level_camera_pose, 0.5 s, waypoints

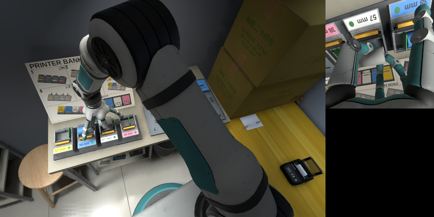R -213 723 386, -1 100 0, -63 -1 78, 33, tips 0 -27 146, 96 -31 142, 12 17 146, -15 22 146, -89 -29 145. Base. Camera 815, 8 83 55, 100 -10 0
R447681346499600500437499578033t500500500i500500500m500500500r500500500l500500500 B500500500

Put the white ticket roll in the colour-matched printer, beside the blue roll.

R446683346502600501436500577018t500509496m495497498r507489494l499500500
